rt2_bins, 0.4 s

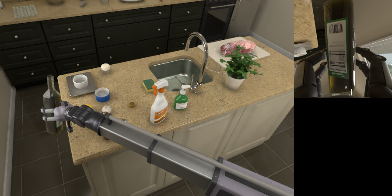R 188 1077 150, 17 90 -39, -90 30 31, 58, tips 19 -38 146, 18 37 146, -18 35 146, -18 -34 146. Camera -275 436 856, 69 25 -68, 36 -93 3

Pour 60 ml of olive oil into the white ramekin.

0 143 171 111 114 177 111 168 128 128 128 128 128 128 128 128 128 128 128 128
